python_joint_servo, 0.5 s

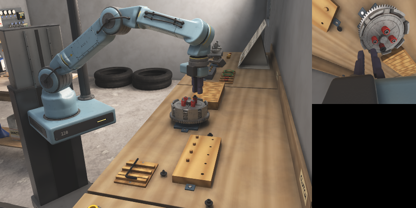R joints -30 49 -10 55 -19 90 88, 652 283 143, 0 0 -100, -100 6 0, 15. Torso joints 482. Base. Camera 1305 -438 460, -73 59 -35, 64 77 -5
arm.servo_j([-0.517, 0.864, -0.169, 0.966, -0.328, 1.571, 1.542])
arm.gripper.move(0.015)
torso.move(0.482)
base.move(0.000, 0.000, 0.000)

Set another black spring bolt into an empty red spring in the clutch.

arm.servo_j([-0.389, 0.981, 0.012, 0.742, -0.525, 1.706, 0.570])
